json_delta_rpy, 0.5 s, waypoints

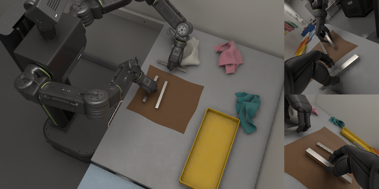R 471 109 875, 0 14 -99, 100 -2 0, 9, tips 12 28 105, 20 49 105, 5 49 105, -9 36 47, -18 35 43. L 514 282 878, 0 0 -100, -2 100 0, 34, tips 13 -16 105, 20 -62 105, 5 -63 105, -8 -34 55, -18 -33 50. Base. Camera 739 -562 2172, -20 42 -88, 91 41 -1

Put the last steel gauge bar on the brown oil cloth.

{"right": {"position": {"x": 0.0, "y": 0.0, "z": -10.0}, "rotation": {"roll": 0.4, "pitch": 0.2, "yaw": -0.1}, "grip": 0.00, "thumb": {"thumb_x": 2.6, "thumb_y": 21.5, "thumb_z": -8.8}, "index": {"index_x": -1.7, "index_y": -10.4, "index_z": -4.1}, "middle": {"middle_x": -0.6, "middle_y": -9.0, "middle_z": -4.4}, "ring": {"ring_x": -0.2, "ring_y": 0.3, "ring_z": -0.1}, "little": {"little_x": 0.4, "little_y": 0.0, "little_z": 0.0}}, "left": {"position": {"x": 0.0, "y": 0.0, "z": -16.0}, "rotation": {"roll": 0.1, "pitch": -0.1, "yaw": 0.5}, "thumb": {"thumb_x": -0.1, "thumb_y": 0.6, "thumb_z": -0.1}, "index": {"index_x": 0.0, "index_y": -0.1, "index_z": 0.8}, "middle": {"middle_x": 0.0, "middle_y": 0.5, "middle_z": 0.1}, "little": {"little_x": 0.6, "little_y": -0.1, "little_z": -0.4}}, "base": {"forward": -0.1, "left": 0.0, "turn_left": 0.0}}
